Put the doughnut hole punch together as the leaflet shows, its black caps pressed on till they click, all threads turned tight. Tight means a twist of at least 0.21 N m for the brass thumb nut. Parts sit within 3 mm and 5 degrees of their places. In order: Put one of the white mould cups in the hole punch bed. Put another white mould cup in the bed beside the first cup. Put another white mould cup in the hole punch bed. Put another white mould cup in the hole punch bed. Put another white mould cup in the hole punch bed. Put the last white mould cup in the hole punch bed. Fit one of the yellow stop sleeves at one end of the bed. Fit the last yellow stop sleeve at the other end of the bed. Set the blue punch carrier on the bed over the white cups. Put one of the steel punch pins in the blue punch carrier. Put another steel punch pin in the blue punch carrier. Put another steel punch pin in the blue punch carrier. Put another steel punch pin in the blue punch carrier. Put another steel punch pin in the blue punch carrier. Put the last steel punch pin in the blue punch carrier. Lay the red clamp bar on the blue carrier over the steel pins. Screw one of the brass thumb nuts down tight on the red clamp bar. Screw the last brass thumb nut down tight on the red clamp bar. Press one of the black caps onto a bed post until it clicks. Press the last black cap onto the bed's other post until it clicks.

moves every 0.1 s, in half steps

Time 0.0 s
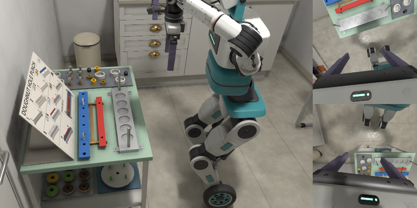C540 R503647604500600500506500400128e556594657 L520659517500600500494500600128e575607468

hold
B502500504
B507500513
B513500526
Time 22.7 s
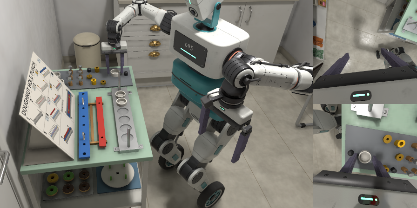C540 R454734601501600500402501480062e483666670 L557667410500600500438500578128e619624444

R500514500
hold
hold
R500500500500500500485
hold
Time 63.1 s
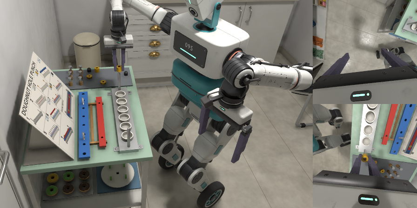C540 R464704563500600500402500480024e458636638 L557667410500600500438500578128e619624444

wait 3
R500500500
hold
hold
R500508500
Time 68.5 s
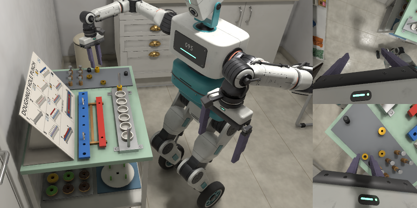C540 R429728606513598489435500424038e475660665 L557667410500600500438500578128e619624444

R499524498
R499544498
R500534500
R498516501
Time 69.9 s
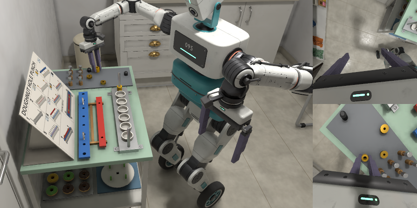C540 R429734606513598489435500424025e475660664 L557667410500600500438500578128e619624444

R513466472500504500500
R522462443500506500500
R529468420500510500500
R535476409500512500500
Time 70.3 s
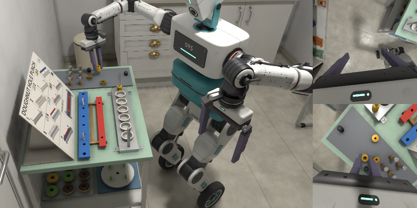C540 R433727595512599488431500428025e472658662 L557667410500600500438500578128e619624444

R538478405500512500500
R537478404499512498500
R537480404497512499500e461466450
R538480405498512501500e462466447
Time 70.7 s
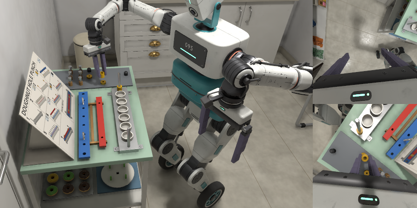C540 R442722574511599487425500434025e463652652 L557667410500600500438500578128e619624444

R538478405498512501500e463468438
R538480405499510498500
R535480404499510498500
R538480405497512499500
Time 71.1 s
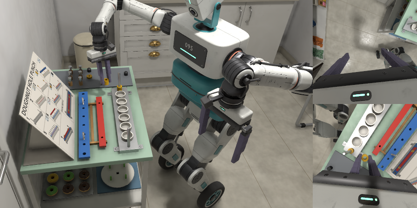C540 R450718552510599487419501441025e454645635 L557667410500600500438500578128e619624444

R538478405498512501500
R538478405498512501500e483466415
R537480404497512499500
R536480406500512500500
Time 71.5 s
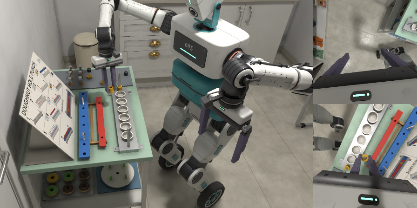C540 R459713531509599485414500449025e450638616 L557667410500600500438500578128e619624444

R538480405500512500500
R537478404498512501500
R536478406497512499500e513478410
R536478406497512499500e521478411
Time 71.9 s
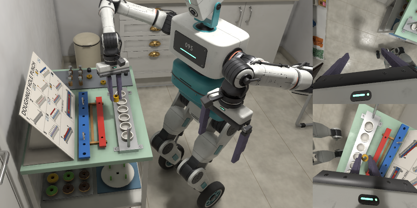C540 R467708510508599485410501457025e452633594 L557667410500600500438500578128e619624444

R535480404498510501500
R538480405498510501500
R536480406498512501500
R536480406498512501500
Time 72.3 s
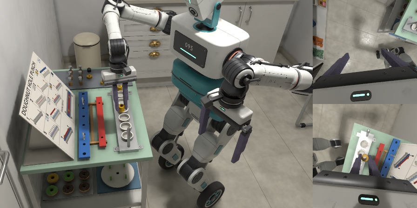C540 R475704488506599484406500465025e459631573 L557667410500600500438500578128e619624444

R536480411498512501500
R531482420498512501500
R524490434498512501500
R519498450498512501500
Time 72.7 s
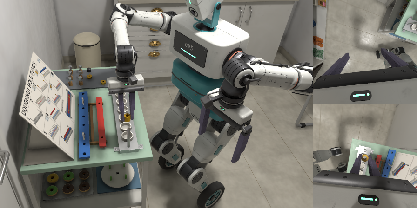C540 R483700471505599484403500474025e470632556 L557667410500600500438500578128e619624444

R510508469498510501500
R503516488498506501500
R500514496
R500508500
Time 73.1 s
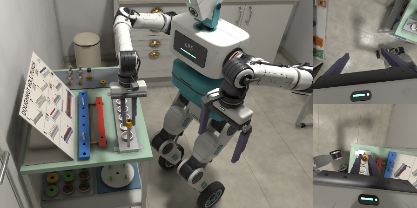C540 R484703466503599483402500479025e473634552 L557667410500600500438500578128e619624444

R500504500
R498504501
hold
R500500500
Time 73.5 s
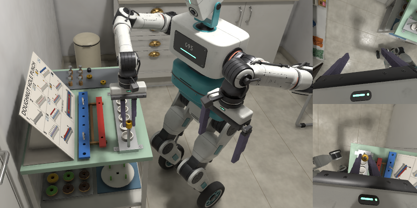C540 R484703467503598483402500479025e472634553 L557667410500600500438500578128e619624444

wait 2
R500506500
R500512500
R501516502
R501516502
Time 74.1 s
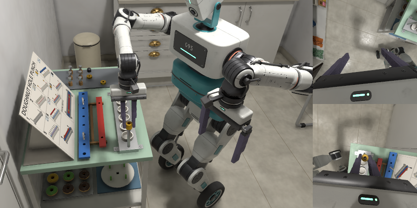C540 R484706467503598483402500479025e472635553 L557667410500600500438500578128e619624444

R500522500
R498532501
R500548500
R500556500e497520495
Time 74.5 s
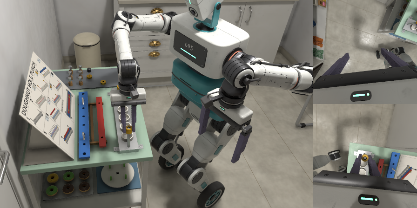C540 R484713467503598483402500479025e471638552 L557667410500600500438500578128e619624444

R502562499
R500562500
R500562500
R500558500
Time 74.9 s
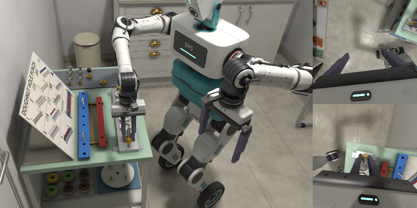C540 R484727467503598483402500479025e470644551 L557667410500600500438500578128e619624444

R500538500500502500500
R500516500
R500504500
hold
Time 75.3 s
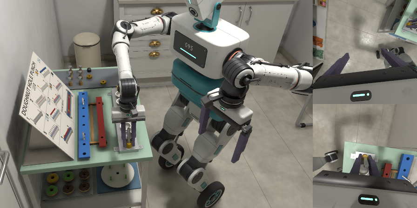C540 R484732467503598483402500480025e470647550 L557667410500600500438500578128e619624444

hold
R500500500500500500513
hold
hold
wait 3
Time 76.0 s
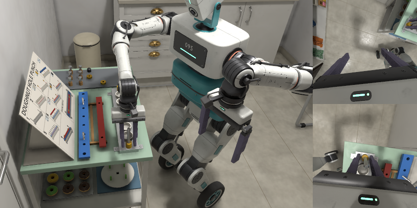C540 R484732467503598483402500480038e470647550 L557667410500600500438500578128e619624444

R500496500
R500492500
R500472500500500500518
R500442500502500499500
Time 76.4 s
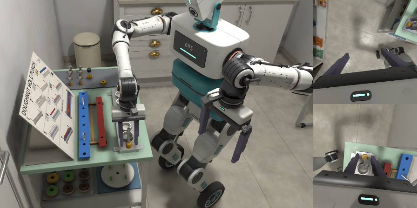C540 R484730467503599483402500480056e470646550 L557667410500600500438500578128e619624444

R498418501503500501500
R497406503505500502500
R485410511
R465426525504498500500
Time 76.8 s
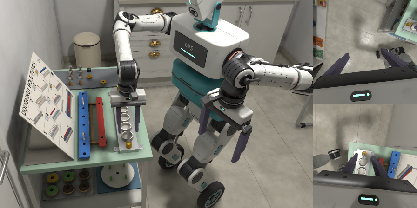C540 R483710468502599486402499480056e472637552 L557667410500600500438500578128e619624444

R442456538506500499500
R427496547506500499500
R420524550505500502500
R421536552505500502500e467510537
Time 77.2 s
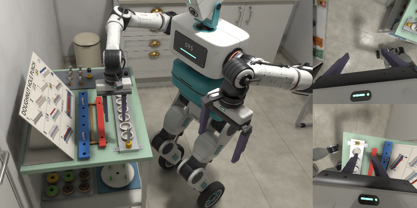C540 R467707477502599489402500480056e465636560 L557667410500600500438500578128e619624444

R422538551505500502500
R422538550505500502500
R422538550504500500500
R422536551504500500500
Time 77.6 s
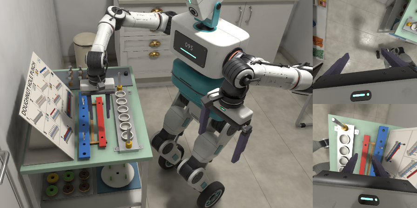C540 R450715489502600493402500479056e459640568 L557667410500600500438500578128e619624444

R424534550505500502500
R429534546505500502500
R439532539505500502500
R454532530505500502500
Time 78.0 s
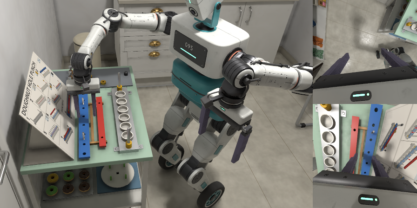C540 R434723499501600497402500479056e455645573 L557667410500600500438500578128e619624444

R473528517505500502500
R488524508
R496516502503500501500
hold
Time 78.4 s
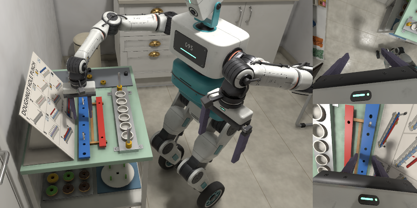C540 R430728502500600500402500479056e455648572 L557667410500600500438500578128e619624444

hold
hold
R500524500
R500546500
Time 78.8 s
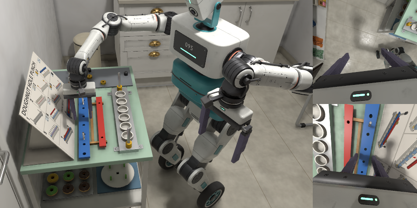C540 R430730502500600500402500479056e455649571 L557667410500600500438500578128e619624444

R500540500
R500518500
hold
hold
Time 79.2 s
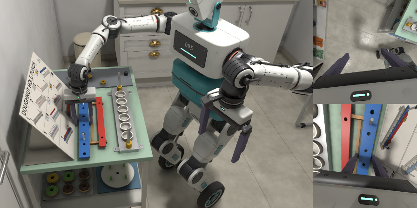C540 R430736502500600500402500479056e455652571 L557667410500600500438500578128e619624444

R500500500500500500476
hold
hold
hold
hold
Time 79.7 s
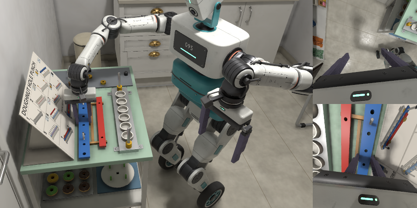C540 R431736502500600500402500479043e455652571 L557667410500600500438500578128e619624444

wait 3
R500488500
R502472499
R506446499
R515424504e502452514
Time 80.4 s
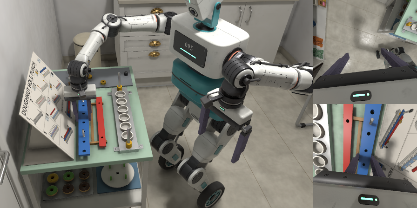C540 R431730502500600500402500479043e455649572 L556667410500600500438500578128e619624444

R534416511e501440526
R555422519
R573436524
R587452526
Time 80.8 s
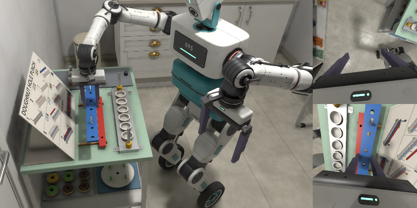C540 R442713505499600500402499479043e454636579 L557667410500600500438500578128e619624444

R591460526
R592464528
R587466526
R581470522
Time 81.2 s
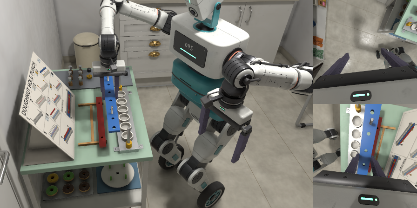C540 R462705511499600500402499479043e455628586 L557667410500600500438500578128e619624444

R567480520e509474509
R551488516
R530502508
R512514503
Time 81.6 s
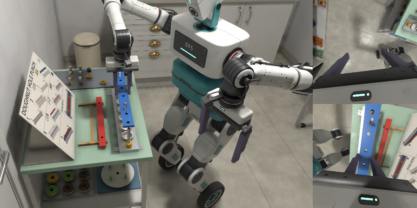C540 R474703515500600500402500479043e457624587 L557667410500600500438500578128e619624444

R504514500
R502508499500502500500
hold
R498500501
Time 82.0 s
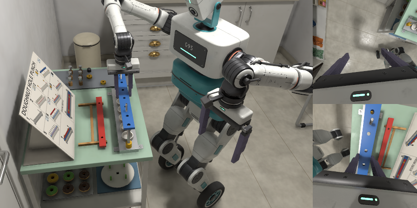C540 R474705515500600500402500480043e456625587 L557667410500600500438500578128e619624444

R498500501
hold
hold
hold
R500504500500498500500
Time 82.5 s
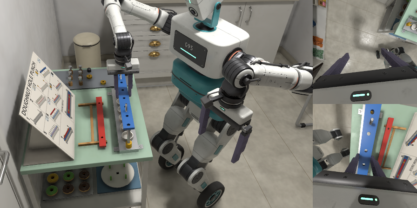C540 R474705515500600500402500480043e456625587 L557667410500600500438500578128e619624444

R500512500
R500514500
R500514500
R500520500
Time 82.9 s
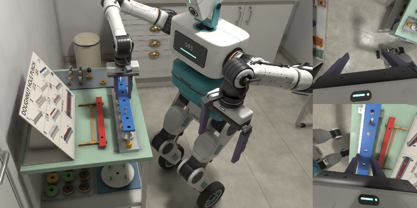C540 R474709515500600500402500479043e456627586 L557667410500600500438500578128e619624444

R500532500
R500546500
R502558499
R500564500
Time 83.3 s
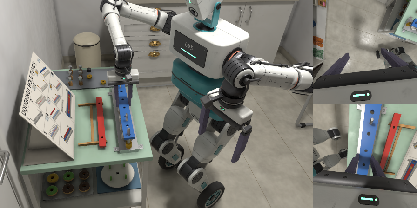C540 R474721515500600500402500479043e454632584 L557667410500600500438500578128e619624444

R500562500e496524486
R500540500
R502516499
hold
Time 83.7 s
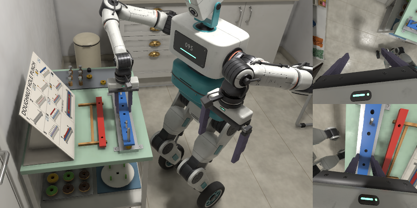C540 R474728515500600500402500479043e454635582 L557667410500600500438500578128e619624444

hold
hold
R500500500500500500512
hold
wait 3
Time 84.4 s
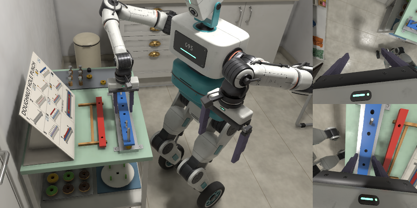C540 R474728515500600500402500479055e454635582 L557667410500600500438500578128e619624444

hold
R501498502
R500492500
R494474505500500500474
R483450516
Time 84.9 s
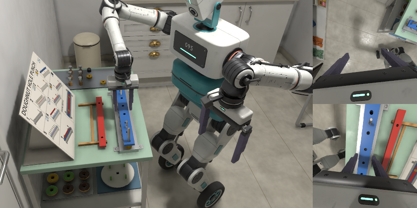C540 R473724516500600500402500479055e454634584 L557667410500600500438500578128e619624444

R467446533
R447462551
R433482564
R428496568e492504579
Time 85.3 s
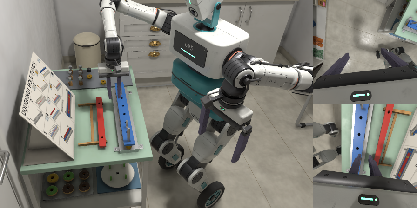C540 R461717528500600500402500479029e451632598 L557667410500600500438500578128e619624444

R428502568
R430502568
R428502568
R429504570
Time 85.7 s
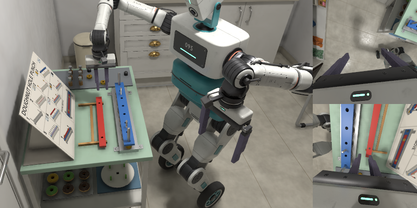C540 R445717543500600500402500479029e451636615 L557667410500600500438500578128e619624444

R430504568
R430502568e509512553
R428502568e511510548
R428502568e510512541
